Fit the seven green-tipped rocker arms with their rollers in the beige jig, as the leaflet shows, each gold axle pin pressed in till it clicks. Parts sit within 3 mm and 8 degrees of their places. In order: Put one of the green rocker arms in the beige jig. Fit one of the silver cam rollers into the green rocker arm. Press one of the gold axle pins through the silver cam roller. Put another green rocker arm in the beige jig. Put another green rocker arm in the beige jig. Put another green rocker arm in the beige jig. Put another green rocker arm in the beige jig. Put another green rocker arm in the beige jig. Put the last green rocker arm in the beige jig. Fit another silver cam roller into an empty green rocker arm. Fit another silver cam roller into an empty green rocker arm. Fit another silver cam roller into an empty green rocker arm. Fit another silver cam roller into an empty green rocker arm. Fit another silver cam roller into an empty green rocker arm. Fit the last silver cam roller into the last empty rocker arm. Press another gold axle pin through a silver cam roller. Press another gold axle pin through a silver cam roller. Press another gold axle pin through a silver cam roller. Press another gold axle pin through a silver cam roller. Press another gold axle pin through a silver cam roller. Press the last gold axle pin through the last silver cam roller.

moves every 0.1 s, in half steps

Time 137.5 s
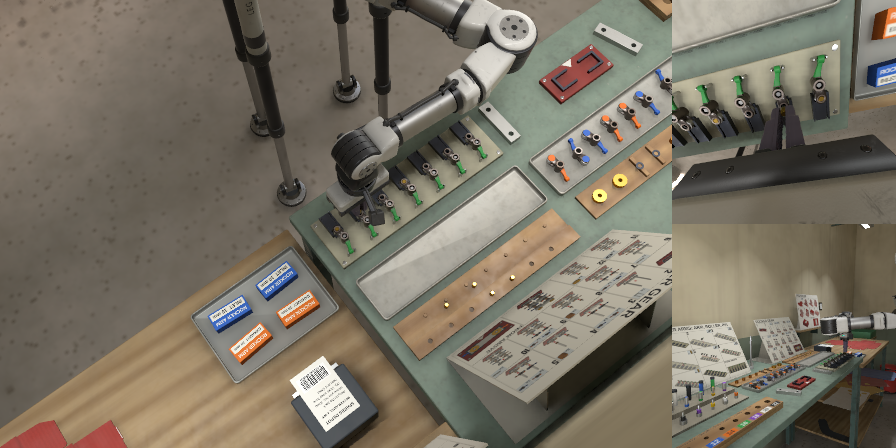C568 R493835392500600500420500441007e561784450

hold
R500502500
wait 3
R500502500
R500506500
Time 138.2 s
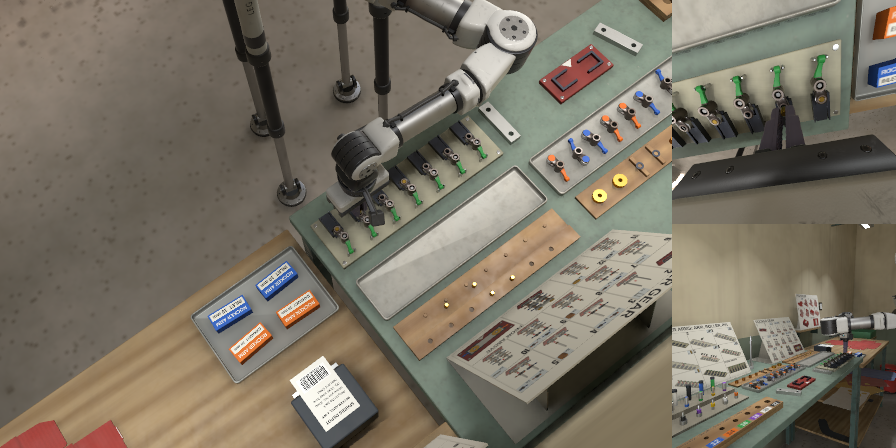C568 R493836392500600500420500441007e561785450

R500512500
R500514500
R500514500
R500510500
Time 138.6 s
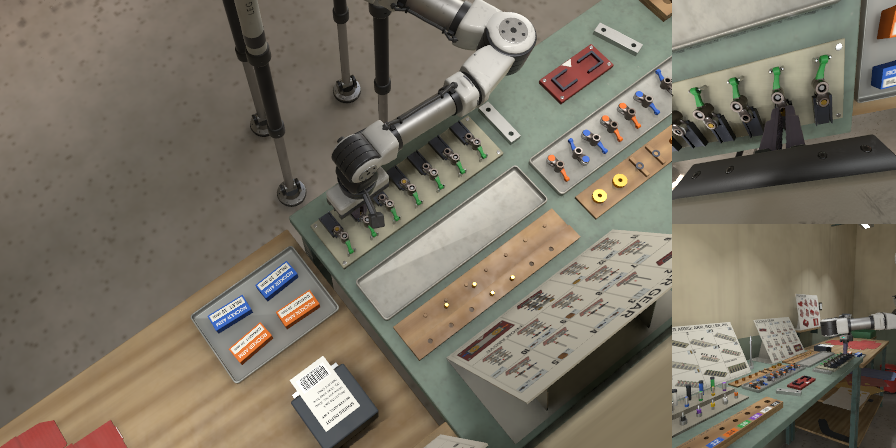C568 R493839392500600500420500441007e561786450

R500506500
hold
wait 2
R500500500500500500515
R500500500500500500507
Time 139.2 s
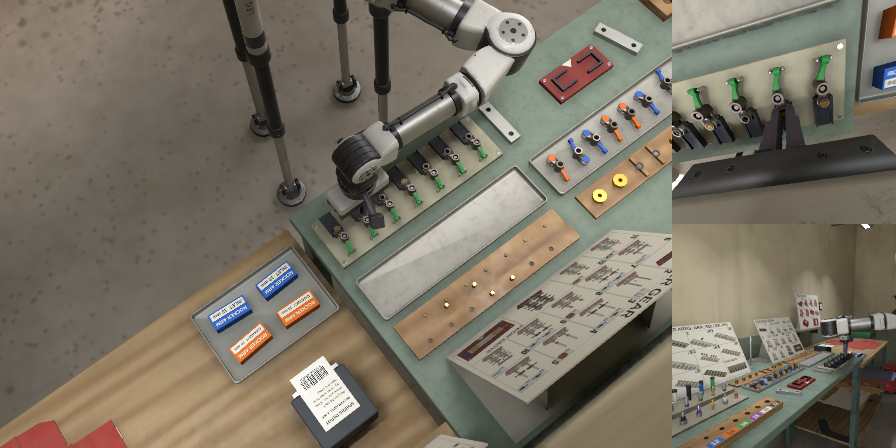C568 R493839392500600500420500441007e561786451

hold
hold
hold
hold
